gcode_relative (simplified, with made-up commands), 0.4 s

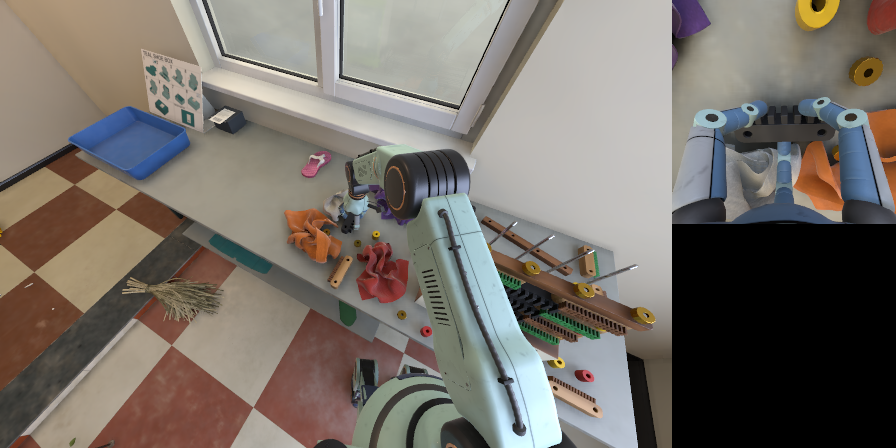R 556 221 25, -1 0 -100, -66 75 0, 47, tips 0 -30 146, 26 12 146, -31 18 147. Base. Camera 42 220 774, 54 8 -84, 14 -99 0

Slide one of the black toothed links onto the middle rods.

G91 G1 X-3.0 Y-7.5 Z18.9 A0.0 B0.0 C0.0 S32.3
M100 (middle) 1.1 -1.0 -0.2
